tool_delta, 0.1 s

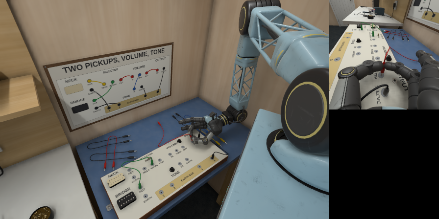R 148 648 653, -89 34 -32, -35 -5 93, 1, tips 0 -14 158, 30 94 177, 0 10 160, -30 94 177. Base. Camera 724, 1 59 81, 100 -2 0

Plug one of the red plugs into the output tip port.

R498499494500496500499t500517489i500499501m500472479r500500500 B500500500
